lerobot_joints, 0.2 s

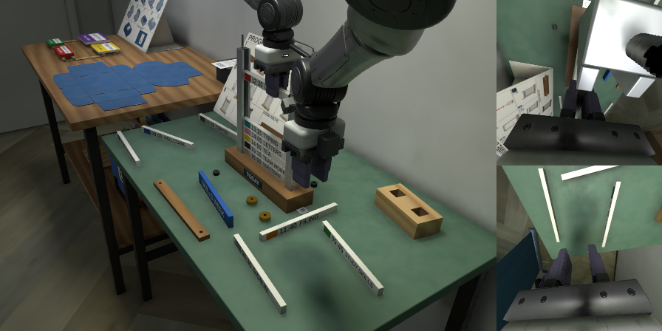R joints 70 59 -119 115 57 -55 -21, 354 -312 940, 0 0 -100, 100 0 0, 30. L joints 75 8 -109 84 76 -69 -9, 475 -33 988, 0 1 -100, -100 1 0, 11. Torso joints 541. Camera -94 -813 1337, 46 73 -50, 85 -53 1
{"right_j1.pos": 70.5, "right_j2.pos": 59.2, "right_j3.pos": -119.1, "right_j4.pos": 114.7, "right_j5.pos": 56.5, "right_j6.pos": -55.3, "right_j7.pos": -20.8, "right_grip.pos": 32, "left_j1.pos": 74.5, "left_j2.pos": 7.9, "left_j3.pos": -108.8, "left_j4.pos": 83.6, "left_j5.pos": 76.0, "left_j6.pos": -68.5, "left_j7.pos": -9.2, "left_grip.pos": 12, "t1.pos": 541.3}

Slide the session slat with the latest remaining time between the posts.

{"right_j1.pos": 70.6, "right_j2.pos": 59.3, "right_j3.pos": -119.1, "right_j4.pos": 114.9, "right_j5.pos": 56.6, "right_j6.pos": -55.4, "right_j7.pos": -20.8, "right_grip.pos": 32, "left_j1.pos": 69.7, "left_j2.pos": 5.6, "left_j3.pos": -111.3, "left_j4.pos": 76.6, "left_j5.pos": 73.9, "left_j6.pos": -64.2, "left_j7.pos": -11.7, "left_grip.pos": 0, "t1.pos": 540.2}
